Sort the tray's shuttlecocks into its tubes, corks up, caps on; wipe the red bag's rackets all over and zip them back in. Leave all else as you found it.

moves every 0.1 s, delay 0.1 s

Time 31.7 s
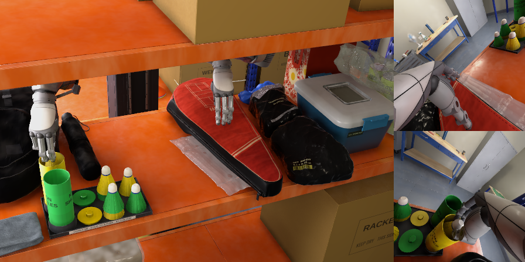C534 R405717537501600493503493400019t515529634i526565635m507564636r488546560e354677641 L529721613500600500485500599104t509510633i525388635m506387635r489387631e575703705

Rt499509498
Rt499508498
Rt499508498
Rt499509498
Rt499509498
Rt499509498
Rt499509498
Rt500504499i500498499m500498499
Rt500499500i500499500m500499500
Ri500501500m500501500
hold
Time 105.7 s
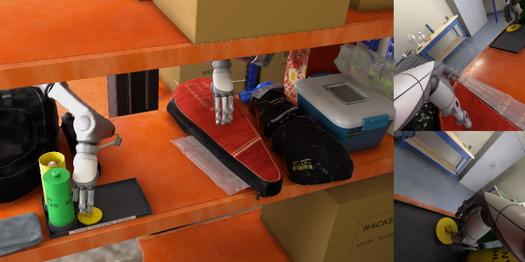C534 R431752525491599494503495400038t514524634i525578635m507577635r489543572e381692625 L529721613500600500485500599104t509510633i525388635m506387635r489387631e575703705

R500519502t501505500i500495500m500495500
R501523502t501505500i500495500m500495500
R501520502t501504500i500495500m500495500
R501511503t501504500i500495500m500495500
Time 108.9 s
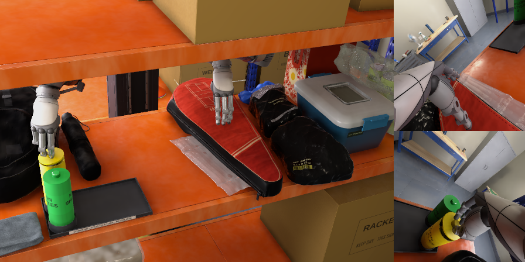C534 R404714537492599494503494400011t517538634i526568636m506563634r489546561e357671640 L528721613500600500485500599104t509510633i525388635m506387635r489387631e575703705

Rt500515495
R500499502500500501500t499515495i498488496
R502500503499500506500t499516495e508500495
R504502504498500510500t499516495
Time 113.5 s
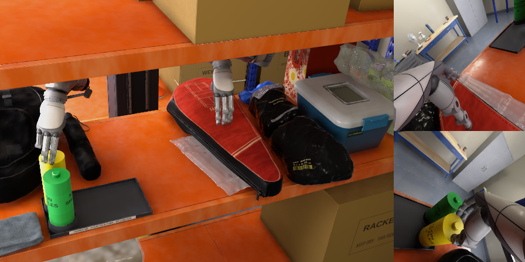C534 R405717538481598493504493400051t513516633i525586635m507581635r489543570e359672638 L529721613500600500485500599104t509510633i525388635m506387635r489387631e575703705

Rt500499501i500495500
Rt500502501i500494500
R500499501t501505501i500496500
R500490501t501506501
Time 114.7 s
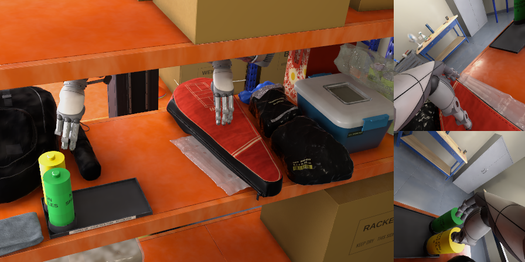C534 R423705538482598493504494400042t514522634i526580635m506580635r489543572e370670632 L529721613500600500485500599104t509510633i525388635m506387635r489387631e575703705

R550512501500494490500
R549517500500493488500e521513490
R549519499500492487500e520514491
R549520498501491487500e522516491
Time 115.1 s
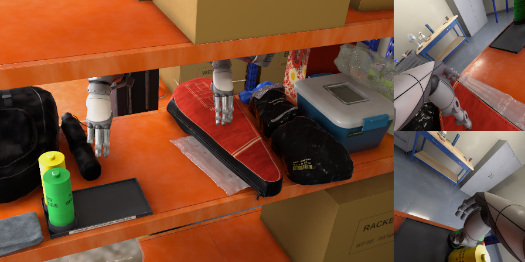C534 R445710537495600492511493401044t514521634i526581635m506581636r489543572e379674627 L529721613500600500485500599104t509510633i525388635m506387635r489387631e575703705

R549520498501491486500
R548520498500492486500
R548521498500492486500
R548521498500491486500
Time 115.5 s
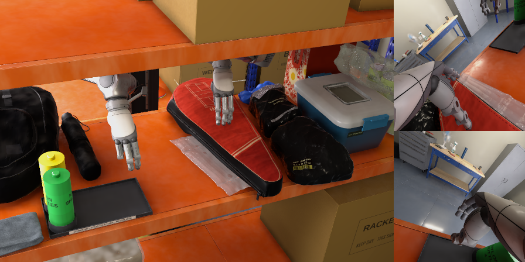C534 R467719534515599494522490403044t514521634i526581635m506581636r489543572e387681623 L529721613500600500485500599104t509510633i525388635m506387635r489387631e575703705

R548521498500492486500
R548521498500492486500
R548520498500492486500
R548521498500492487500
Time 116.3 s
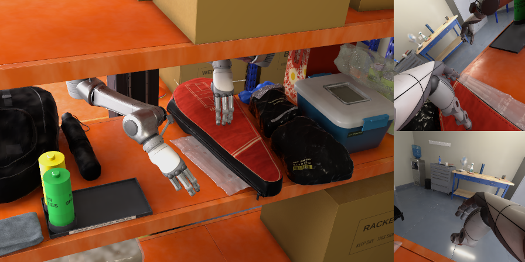C534 R507736530550587503539481410044t514521634i526581635m506581636r489543572e414699620 L529721613500600500485500599104t509510633i525388635m506387635r489387631e575703705

hold
hold
hold
R500499502500500500500
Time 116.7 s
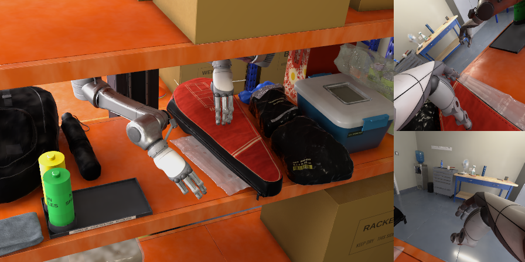C534 R511737529553585503540478411044t514521634i526581635m506581636r489543572e417700620 L528721613500600500485500599104t509510633i525388635m506387635r489387631e575703705

hold
Rt500499500i500501501m500499499
Rt499493501i498509502m500489494
Rt497482502i495520502m499476478
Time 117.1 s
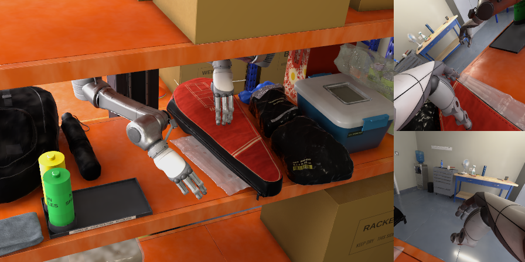C534 R511738529553585503540478411044t514521634i526581635m506581635r489543572e417700620 L529721613500600500485500599104t509510633i525388635m506387635r489387631e575703705

Rt496474499i493524499m500469458
Rt497477498i494521497m501479454
Ri495512497m501491473
Rm501499488
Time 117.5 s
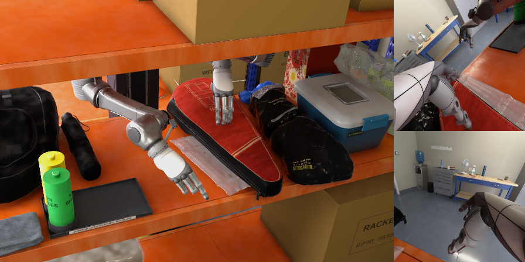C534 R511737529553585503540478411065t510496634i519607636m506548593r489543572e417700620 L529721613500600500485500599104t509510633i525388635m506387635r489387631e575703705

Rm500500496
hold
B500498505
B498493519
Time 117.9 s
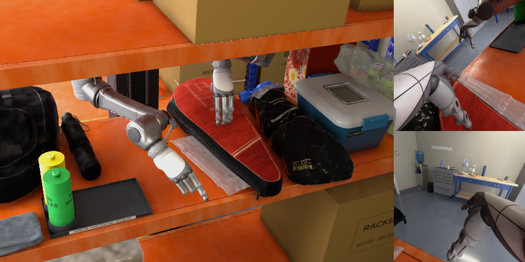C534 R511737529553585503540478411074t509490633i516612634m507547581r489543572e417700620 L529721613500600500485500599104t509510633i525388635m506387635r489387631e575703705

B497485537
B496480552
B496477558
B497479554
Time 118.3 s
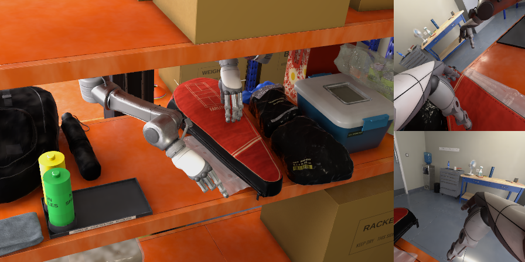C534 R528737534552585508548478415074t509490633i516612634m507547581r489543572e426700615 L538721619500600500476500597104t509510633i525388635m506387635r489387631e575703715

B497483542
B498491524
hold
hold
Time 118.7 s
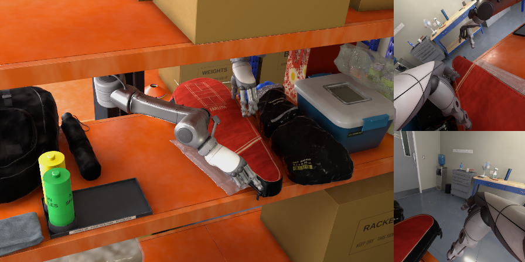C534 R549738542551585515558478422074t509490633i516612634m507547581r489543572e438700610 L549721628500600500464500593104t509510633i525388635m506387635r489387631e574703728

hold
hold
hold
hold
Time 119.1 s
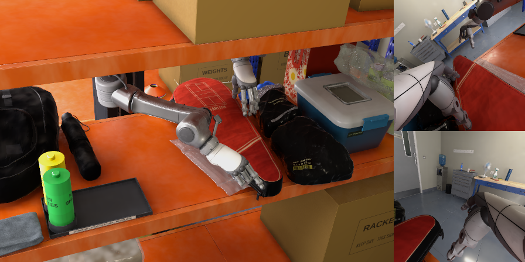C534 R550737543551585514558478422074t509490633i516612634m507547581r489543572e439700610 L549721628500600500464500593104t509510633i525388635m506387635r489387631e574703728

R499498503
hold
hold
R500499503t500502500 L500501502
R501503503t501506501i500496501 L500510502
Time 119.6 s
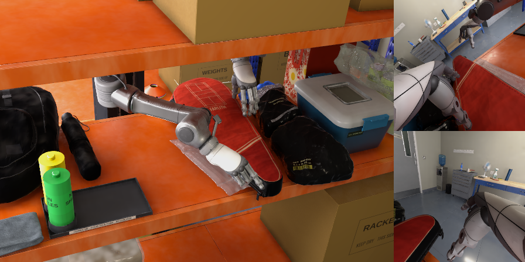C534 R550737543551585514558478422074t509490633i516612634m507547581r489543572e438700610 L549721628500600500464500593104t509510633i525388635m506387635r489387631e574703728

R502508503t501509500i500493501 L501522502
R503511502499501499500t502510500i500491501 L501534502
R503511502t502510500i500490500 L501542502
R503511503t502510500i500490500 L501540502
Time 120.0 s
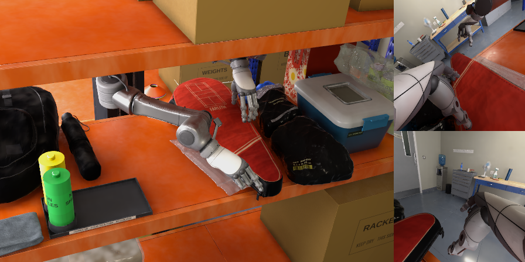C534 R550741542551585514558478422060t510500634i516605635m507547581r489543572e440702611 L549730628500600500464500593104t509510633i525388635m506387635r489387631e574709730

R502510503t502510501i500490500 L500533502
R502511503499501499500t502511500i500490500 L500528502
R503511503t502511500i500489500 L500526502
R503511502t502509500i500489500 L500526501
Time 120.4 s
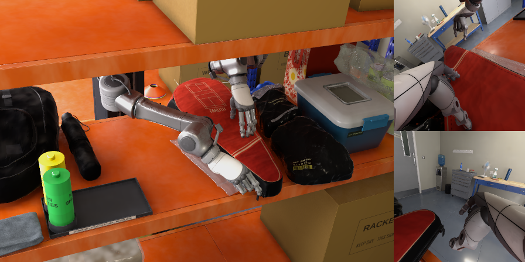C534 R552746542552584513557477421041t512512634i516592636m507547581r489543572e441705612 L550745628500600500464500593104t509511633i525388635m506387635r489387631e573718732

R503509502t502509500i500489500 L500527501e497512503
R502505503t501507500i500490500 L501526502
Rt501506500i500495500 L502524503t500498501
Rt500501500i500496500 L501518502m500502501
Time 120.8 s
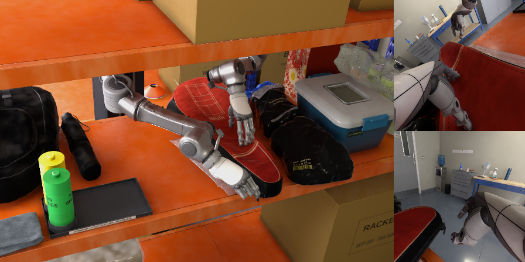C534 R553750543553584512557476421023t514523634i517578636m507547581r489543572e444707613 L549754628501600499464501593104t509512633i525387635m507386635r489386631e572723734

Rt500502500 L502513502t500497501m500503501r499502501
R500500501t500502499i500495499m500500499 Li500502501
Rt501512498i501487497m500500497r500500497 Lm500504501r499503501
R501501502t500501500i499500500m500501500r499500500
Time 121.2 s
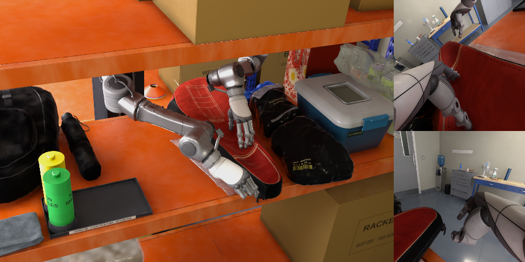C534 R553750543553584512557476421018t515526634i517574635m507547580r489543572e444707613 L549756628501600498464503593104t509512633i525387635m507385635r489385631e571724735

R505507504t500504499i500496499m500501500r500500499 Lt501496501r499503501
R509515507499501499500t499495501i499507501m500500502r500500502 Lm500504500
R511520508 Lt501495502i500502501
R511520508r500500501 Lt501494502r499503502
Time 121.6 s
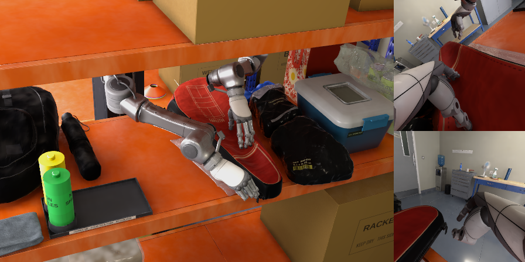C534 R555753543553584512556475421011t515531633i517569634m507547579r489543571e446709614 L549756628501600497464503593104t508513632i525387635m507386635r489386631e571724735

R510515509 L501510503t501493502m500504501
R508509511500499501500 Lt501493502i499502501
R505504512501499502500 Lt501493502m500504501
R501501513502499502500 Lr498504501
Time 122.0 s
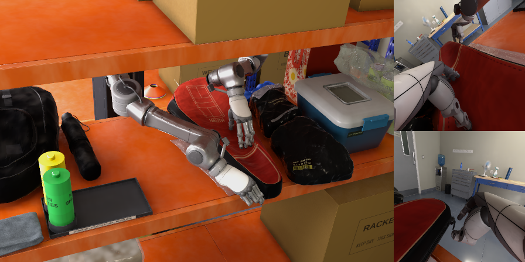C534 R559760547553584512557475421017t515528634i516574635m507547580r489543572e451713617 L549756628501600497464503593104t509512632i525386634m507387635r489386631e571724735

R496500513503499503500 Lt501493502i499503501
R492499514503499504500 Lt501492502
R491498515504499504500i500498500e488495493 Lm500503501r499504501
R490498515504498503500i500497500e487494493 Lt501492502i500503501r499504501
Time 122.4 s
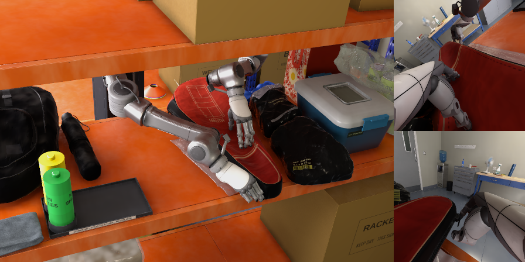C534 R558760551550585515558480421018t515527634i516577635m507547580r489543572e447713616 L549756628501600497464503593104t509511633i525387635m506388635r489386631e571724734

R489498517504498504500i500496500 Lm500502501
R488498520505499505500 Lm500502500
R486497522506500505500i501495499 Lt501493502r499505501
R486498523506500505500i501495499 Lm500501500
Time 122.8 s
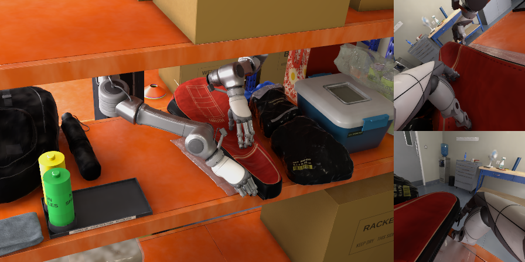C534 R554760558545587522560489421018t515527634i516577636m507547580r489543572e439711613 L549756628501600497465503593104t509510633i525387635m506388636r489386631e571724735

R487498522505499505500i501494499 Lt501492502
R489498519505499504500
R493499512 Lr498505502
Lt501493501i500504501
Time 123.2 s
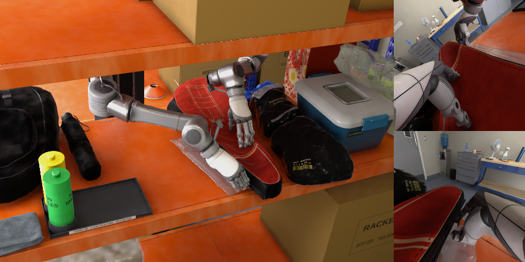C534 R548759567539587528561498420017t515527634i516575635m507547580r489543572e431710611 L549756628501600497465503593104t509509633i525387635m506388635r489386631e571724735

R501499501500500501500 Lt501494501
R501499501 Lt501495501m500500501
Lt501496501r499506502
R499500503
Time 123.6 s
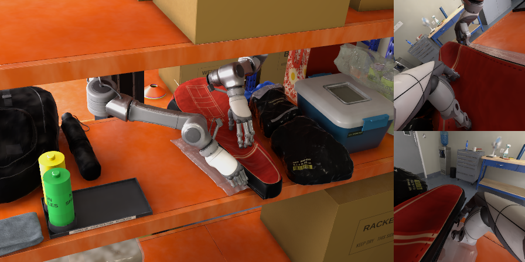C534 R547759568539588529560500420017t515527634i516573635m507547580r489543572e431710610 L549756628501600497465503593104t509510633i524389635m506389635r489386631e571724735

R494499511503499502500 Lm500499500
R487498520505499503500 Li501501500r498505502
R482497527506499504500e483493495 Li501500500
R480498530506499505500 Lm500498500
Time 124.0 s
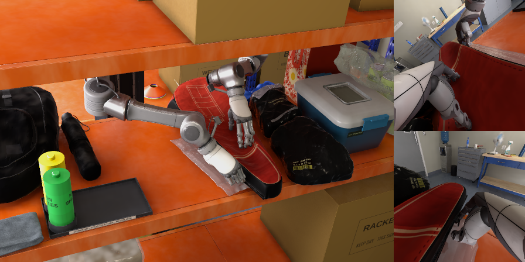C534 R545759572537587532561504421017t515527634i516574635m507547580r489543572e427709610 L549756628501600497465503593104t509510632i524390635m506389636r489387632e571724735

R480498532507499506500
R480499532507498506500 Li501500500m500498500
R479498531507497505500 Lm500497499r498505501
R479498531507496505500 Li501500499
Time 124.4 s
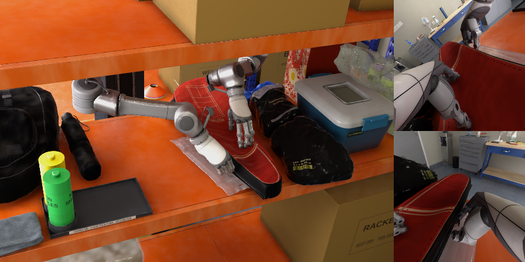C534 R536758586530586540561515422017t515527634i516574635m507547580r489543572e418706608 L549756628501600497465503593104t509510633i525389635m507389636r489387632e571724735

R480498531508495505500 Li501499499
R480499530508495506500e489490498
R480499530507495506500 Li501498499m500497500r498506501
R480498531507495505500 Li501497499
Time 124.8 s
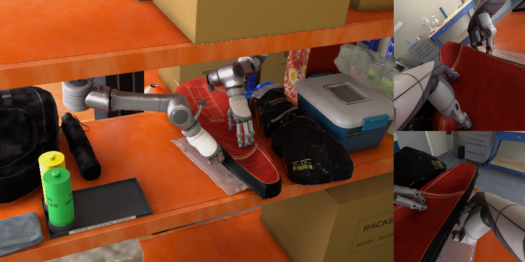C534 R527757599522583551564527428017t515527634i516574635m507547580r489543572e411703608 L549756628501600497465503594104t509510633i525389635m507388635r489386631e571724735

R479498531507495505500 Li501496498
R479498531508494505500 Li501495498m500496500r498506502
R480498530508494505500
R480499530507495505500i500497499 Li501495498
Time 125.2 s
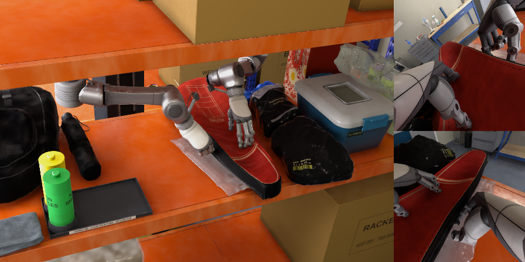C534 R518756613513579560566538436017t515527634i516574635m507547580r489543572e405701608 L549756628501600498465503594104t509510633i525388635m507388635r489386631e572724735

R480499530507495505500 Li501494497r498507502
R479499531507495506500
R479498531507495506500i500496500 Li502493497
R480498531508495505500e493493500
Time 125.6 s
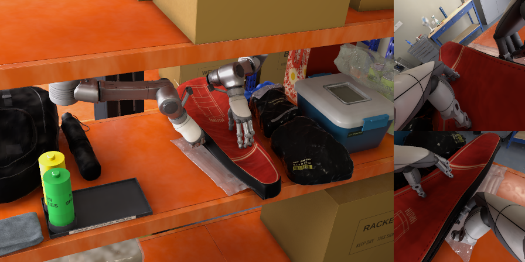C534 R509756626504573569567549445017t515527634i516574635m507547580r489543572e401699608 L549756628501600498465503594104t509509633i525388635m507388635r489386631e572724735

R480499530508495505500e494494500 Li502492497
R480499530507495505500 Li501492496r498508503
R479499531507494505500 Li501493497
R480499530507494505500 Li501496498
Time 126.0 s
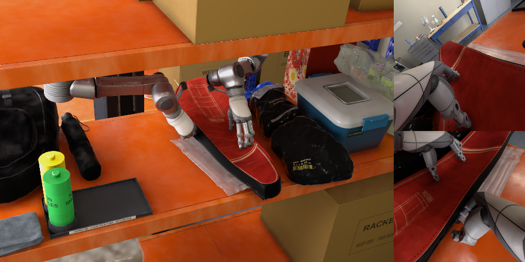C534 R501755640494565576567559455017t515527634i516574636m507547580r489543572e397697609 L549756628501600498465502594104t509509633i526384633m506388635r489386631e572725734

R482499527507495505500i501496499 Li501497498r498508502
R484499524506496504500 Li500497498m500496499
R485499523505496504500 Li500497498
R486499523505497504500 Li500497498m500495499r498508502
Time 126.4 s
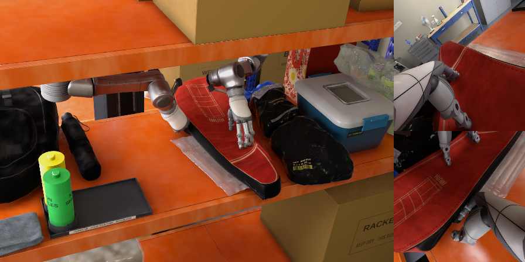C534 R492754651485557581566567466017t515527634i516575636m507547580r489543572e394697609 L549756628501600498465502594104t509510633i526384634m507388635r489386632e572724734

R486499523505497504500i501495499 Lm500495500
R486499522505496503500 Li500497498
R487500520505496503500 Li500497498
R489500518504497503500 Li500497498m500498500
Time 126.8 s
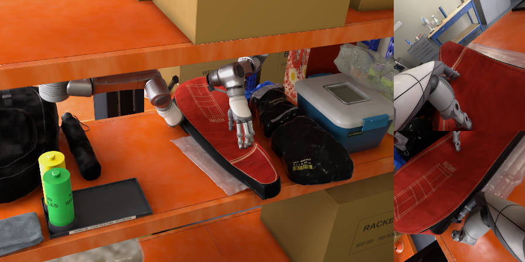C534 R486754661479550584564572473017t515527634i516574635m507547580r489543572e393697609 L549756628501600498465502594104t509510633i526385634m507385635r489387632e572724734

R494499511503498502500 Li500498498r498508501
Lm500499500
hold
Li499497498
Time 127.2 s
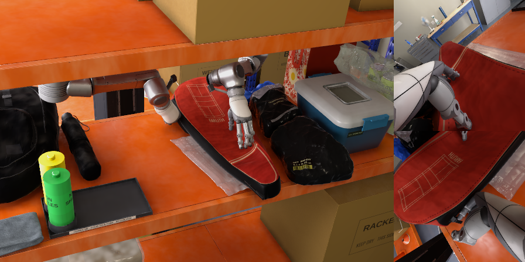C534 R483754666475545586563575478017t515527634i516574635m507547580r489543572e393698610 L549756628501600498465502594104t509510632i525385634m506386635r489387631e572724734

R499499500
R493497492 Lm500499501r498507502
R487493481499500500500
R488489468497502498500i500498499 Lm500500501
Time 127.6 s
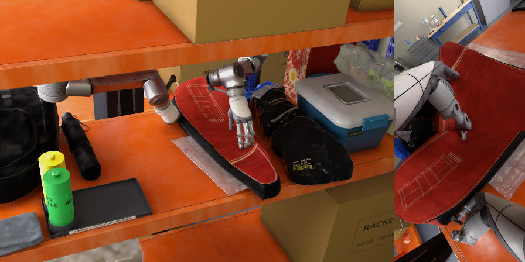C534 R482753664475545586563575479016t515527634i517572635m507547580r489543572e391697610 L549756628501600498465502594104t509510632i525385634m506386635r489387631e572724734

R494486459495503497500i499503500 Li500497498
R502484453493505495500i499504501 Lr498507503
R509483452491506494500 L501510504m500501500
R512483453491506494500e497486501 L498510513
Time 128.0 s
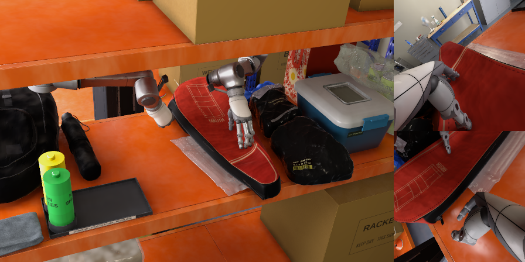C534 R479748648481552583565570471016t515527634i516573635m507547580r489543572e383690612 L549756628501600498465503594104t509510632i524385634m506386636r489387631e572724734

R513483453491506494500 L494510522
R512483454490506494500 L491509528502500502500i501498498
R511484457490506494500 L489509530m501504500
R509487466492505495500 L489509530r499509502
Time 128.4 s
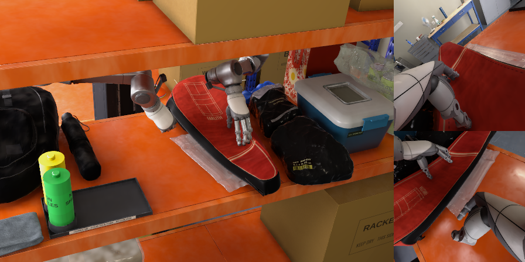C534 R483742627493564576567559456017t515527634i516574636m507547580r489543572e381685613 L547756634502600497465503594104t509508633i524385634m506384635r488386632e573726739

R506491477495503496500 L488509529503500502500i502498498m501505500
R503495488497502498500 L489509530503501502500m501504501r500509501
L489508530
L489509530r501509502
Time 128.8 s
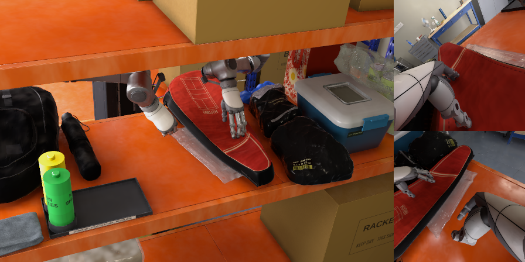C534 R486738615501570571568552448017t515527634i516574636m507547580r489543572e380683613 L543756645502600497466503594104t509508633i525386634m507387635r487386631e576729746

L489509529503501502500r500509502e504505516
L490508527t500498500
L491508524
L494508516i501496498
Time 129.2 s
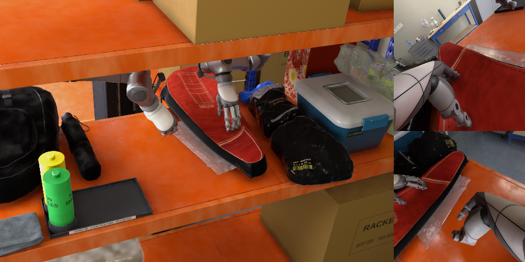C534 R486738615501571571568552447017t515527634i516574636m507547580r489543572e380683613 L539756656502600497467503594104t509508633i525386634m507387635r489387631e578731753

hold
Lm501504501
hold
hold
hold
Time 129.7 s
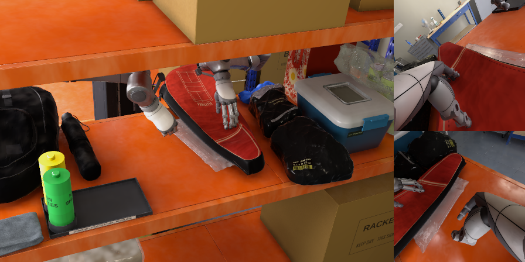C534 R486738615501571571568552447017t515527634i516574636m507547580r489543572e380683613 L538756660502600498467503594104t509507633i525385634m507387635r489387631e578732755

R501500501
R502500501
Li500496498r499508503
hold
Lm501505502
Lr499507502
hold
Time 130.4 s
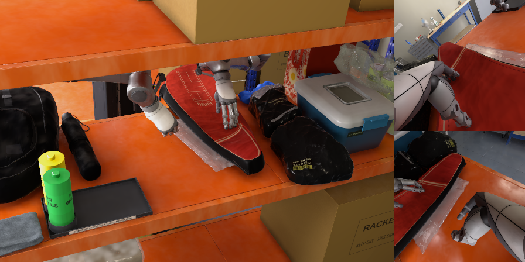C534 R486738615501571571568552447017t515527634i516574636m507547580r489543572e381684613 L538756660502600498467503594104t509507633i525385634m506387636r489387632e578732755

hold
hold
Lm501506500r499507501
hold
hold
hold
hold
hold
Lm500505501r499506502
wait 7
Li501496498
Lr500506501
hold
hold
hold
hold
hold
hold
Lm500506502
hold
Lr499505502
hold
L500506503
L500496503
L500484503i500499499m501506500
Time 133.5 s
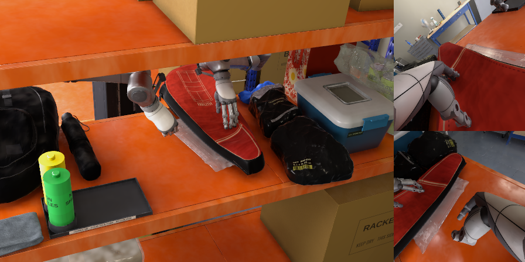C534 R486738615501571571568552447017t515527634i516574636m507547580r489543572e381684613 L538756660502600498467502594104t509507633i525385634m506387636r489387631e578732755

L500473502502500502500i500501500
L500467500501502502500i500501500m500500499
R499499502 L502469492500507500500i500499500m500498500
L504475484499512499500m500497500r501499499
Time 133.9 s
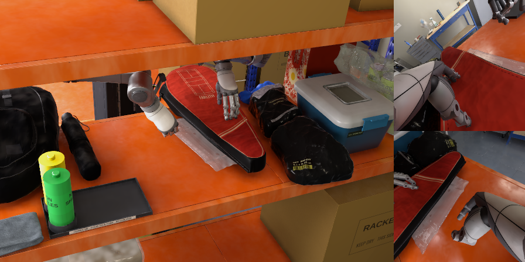C534 R486738615501571571568552448017t515527634i516574636m507547580r489543572e381684613 L538745659501600499470501595098t509506633i525391636m507393636r488391633e580726752

L506484478499516499500m500496500r501496499
L507492476498518498500t500502500r501495499
L507497475498519498500t499504500m500498500r500497499
L507497475497519498500
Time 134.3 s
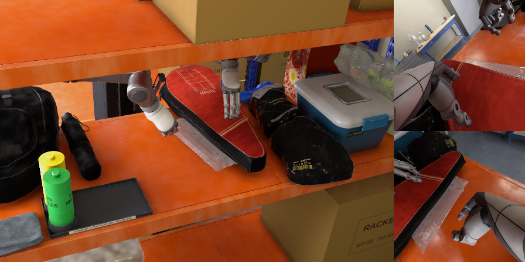C534 R486738615501571571568552448017t515527634i516574636m507547580r489543572e380684613 L540739649503600498493503600103t509507633i525388635m507388636r489387632e581719748

L507497475497519498500
L507497475497519498500m500499499
L507497475497519498500
L508497475497518498500
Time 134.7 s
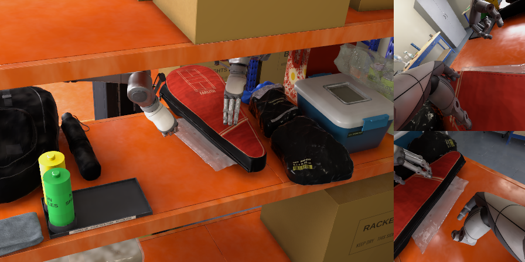C534 R486738615501571571568552448017t515527634i516574636m507547580r489543572e380683613 L543738638504600494521505598104t509510633i525388635m507388635r489387631e581714744

L508497475497519498500
L507497475497519498500
L507497476498519498500
L507497476498518498500
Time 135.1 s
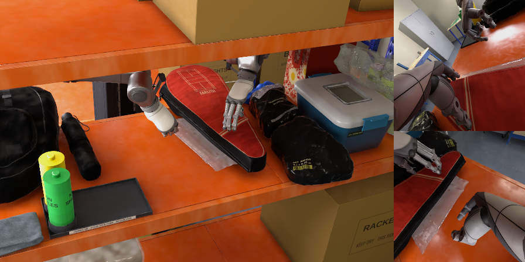C534 R486738615501571571568552447017t515527634i516574636m507547580r489543572e380683613 L545738626505599489548507588104t509510633i525388635m507387635r489387631e578709737

L507497475497518498500
L507498475497519497500
L508497475498519497500
L507497476498518497500
